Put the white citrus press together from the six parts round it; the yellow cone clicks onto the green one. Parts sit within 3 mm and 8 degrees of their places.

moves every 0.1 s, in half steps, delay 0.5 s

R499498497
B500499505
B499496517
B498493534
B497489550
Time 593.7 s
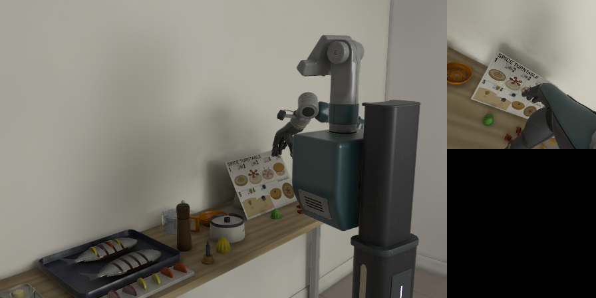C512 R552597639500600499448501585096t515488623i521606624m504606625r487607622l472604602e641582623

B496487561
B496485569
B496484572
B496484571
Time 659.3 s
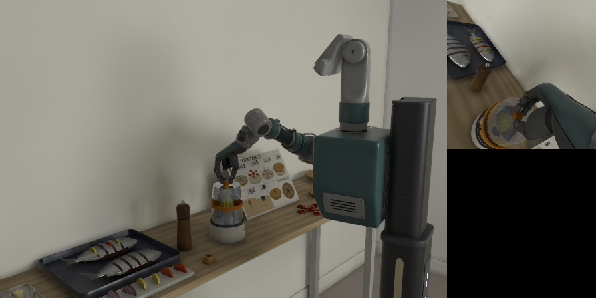C512 R498608598501600500408501538011t515535624i524561625m506561625r489542556l478542551e579591639

R503516497501500504500t500510497i498494498m501496498r500501500
R503520497501500504500
R503518499
R501510498
hold
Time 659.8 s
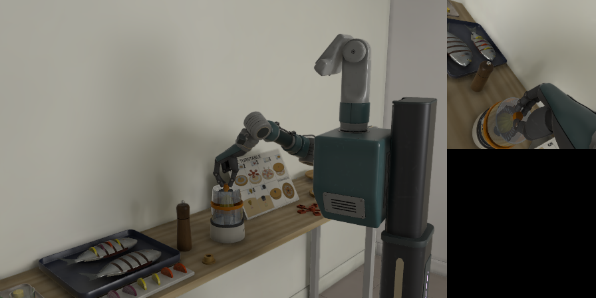C512 R498609598501600499408501538011t515535624i524561625m506561625r489542556l478542551e579593639

hold
hold
hold
hold
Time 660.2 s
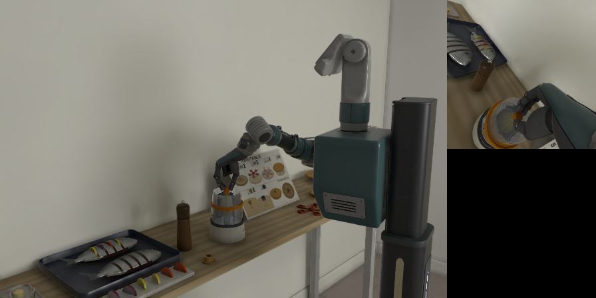C512 R498613598498600500408499538011t515535624i523561625m507562625r490543556l478542551e582595639

R501500498
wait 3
Rt500505498i500497499m500498499
Rt501500500i500499500m500499500
Rt500499500i500501500m500501500
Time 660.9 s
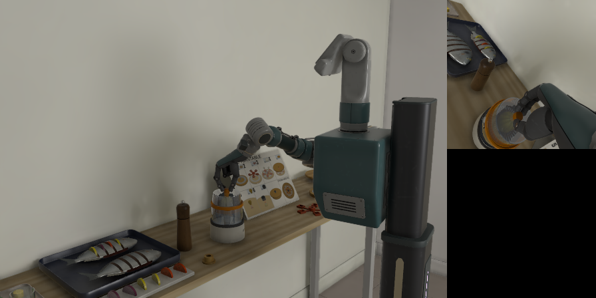C512 R498613598498600500408499538011t515535624i523561625m507562625r490543556l478542551e582595639

Rt500499500i500502500m500502500
Rt500498500i500503500m500503500
R501496498t500497500i500503500m500503500
R501486496t500493500i500506500m500506500r500498503l501498502
R501470496t500496500i500502500m500502500r500497504l501498503
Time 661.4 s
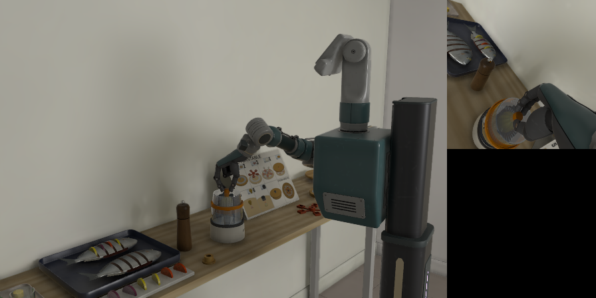C512 R498613599499600500408499538013t515533624i524562625m507562625r490543556l478542551e582595639

R499446496t500492500i500506500m500506500r500498507l500498505
R499424497t500489500i500510500m500510500l500499504e477456505
R499412497501500498500t500484500i500515500m500515500r500499503
R501412498t500482500i500517500m500517500r500500502l501500502
R501434496t500486500i500512500r500500502e481456500
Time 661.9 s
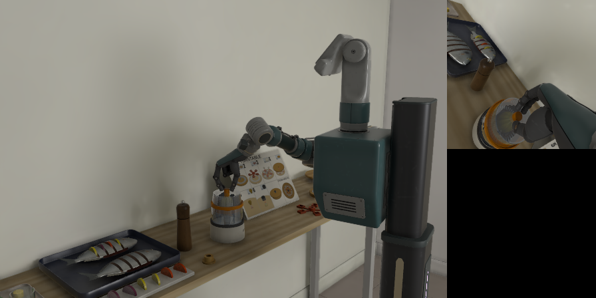C512 R499612599499600500408499538021t515530624i524566625m507566625r490543557l478541552e582595639

R501458496501500498500i500507500r500500502l501500502e496464505
R501480498r500500502
hold
Rl500500501
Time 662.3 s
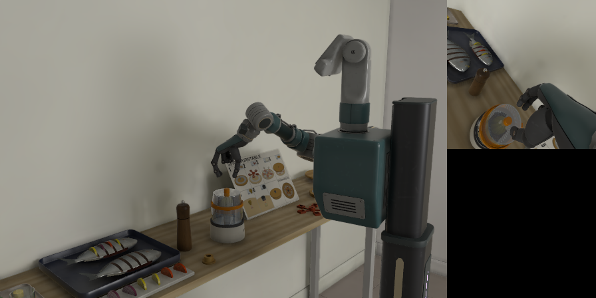C512 R498599599499600500408499538044t515518624i524577625m507577625r490540563l478539557e577587640

hold
hold
hold
hold
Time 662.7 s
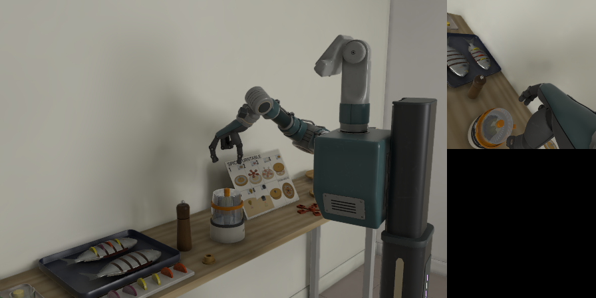C512 R499589599500600500407500538070t515504624i524589626m507589625r490540566l479539559e574579640

hold
hold
hold
hold
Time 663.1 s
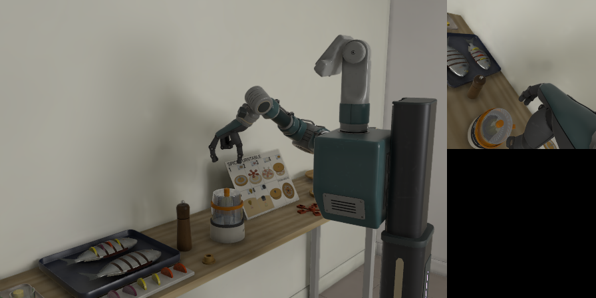C512 R498589599500600500407500538070t515504624i524589626m507589625r490540566l479539560e574580640

hold
hold
hold
hold
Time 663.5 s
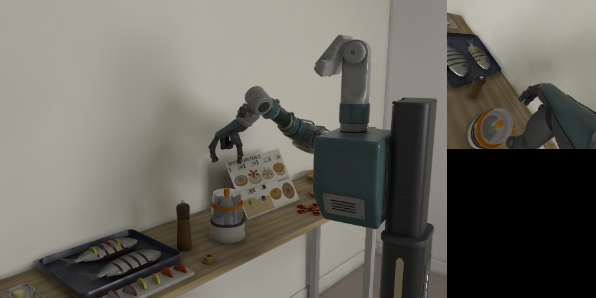C512 R498589599500600500407500538070t515504624i524589626m507589625r490540566l479539560e574580640

done
